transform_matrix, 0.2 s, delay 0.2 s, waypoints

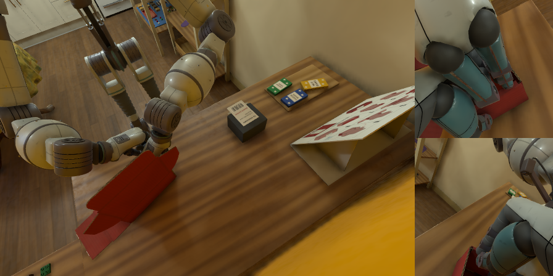R 524 -60 94, -3 13 -99, -24 96 13, 0, tips 20 46 153, 27 61 154, 9 54 87. L 582 -32 43, -4 14 -99, -30 94 14, 4, tips 23 -47 150, 30 -71 152, 7 -72 151. Base. Camera 952 35 688, -49 18 -85, 50 86 -11
right matrix: -0.970 -0.240 -0.032 0.524 -0.242 0.961 0.130 -0.060 0.000 0.134 -0.991 0.094; gripper: 0.000; thumb: 0.020 0.046 0.153; index: 0.027 0.061 0.154; middle: 0.009 0.054 0.087
left matrix: -0.953 -0.301 -0.036 0.582 -0.303 0.943 0.136 -0.032 -0.007 0.141 -0.990 0.043; gripper: 0.004; thumb: 0.023 -0.047 0.150; index: 0.030 -0.071 0.152; middle: 0.007 -0.072 0.151
base: 0.000 0.000 0.000

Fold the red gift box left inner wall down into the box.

right matrix: -0.973 -0.227 -0.042 0.525 -0.230 0.965 0.122 -0.061 0.012 0.128 -0.992 0.072; gripper: 0.001; thumb: 0.021 0.050 0.151; index: 0.027 0.067 0.155; middle: 0.009 0.054 0.086
left matrix: -0.954 -0.298 -0.043 0.584 -0.301 0.943 0.143 -0.030 -0.002 0.149 -0.989 0.031; gripper: 0.000; thumb: 0.025 -0.072 0.139; index: 0.029 -0.054 0.146; middle: 0.007 -0.066 0.149
